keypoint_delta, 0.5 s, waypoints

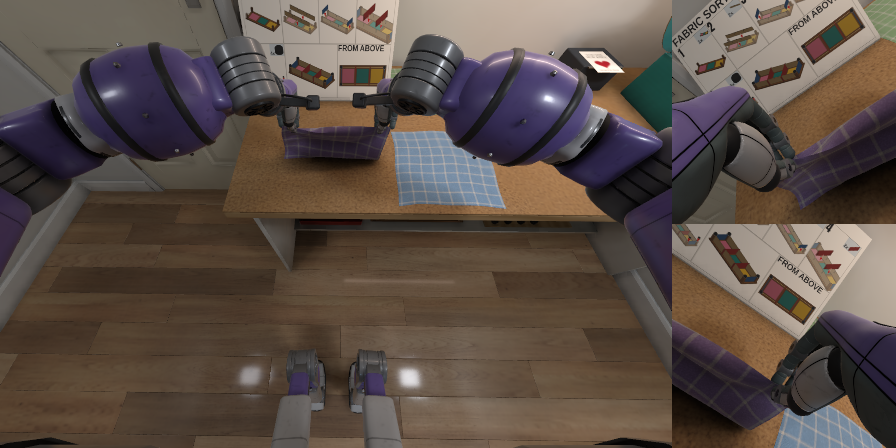R 100 344 432, 0 99 15, 1 -15 99, 0, tips 15 41 123, 21 54 125, 4 56 125, -13 51 122. L -98 345 432, 0 99 15, -1 15 -99, 0, tips 16 -44 122, 21 -58 124, 5 -59 124, -12 -56 122. Base. Head 0 62. Camera 444, 0 88 47, 100 0 0

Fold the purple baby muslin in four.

R499542446501496530501487538t501510497i500493498m500496499r500500500 L499540446500495536500489534t500494498i500505498m500502499r500500500 B500500500
